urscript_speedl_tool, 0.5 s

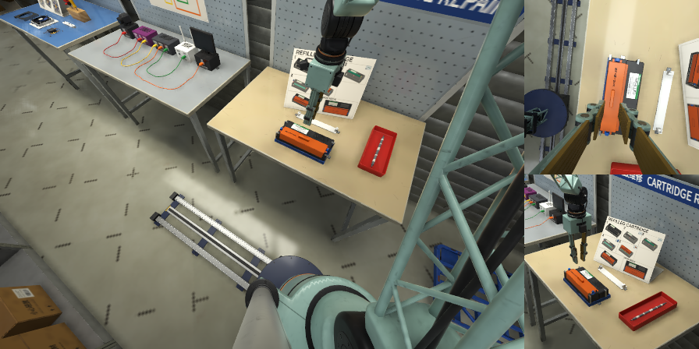R 207 541 580, 0 100 0, 53 0 85, 32. Camera 759, 0 88 48, 100 0 0

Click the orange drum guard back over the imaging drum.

halt
